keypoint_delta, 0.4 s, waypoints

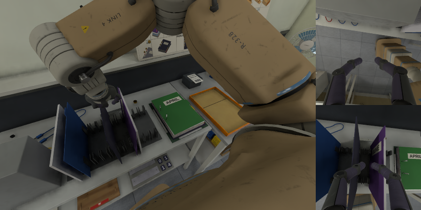R -199 348 342, -16 86 48, 89 -8 44, 14, tips 0 -16 146, 0 15 147. L -509 256 -85, 0 100 -1, 80 1 60, 30, tips 0 24 146, 0 -23 147. Base. Head -37 46. Camera 605, 0 72 69, 100 0 0

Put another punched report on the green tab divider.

R494500497506500503497500499t500500499 L494502497504501503497501498i500500500 B516585501 E501500
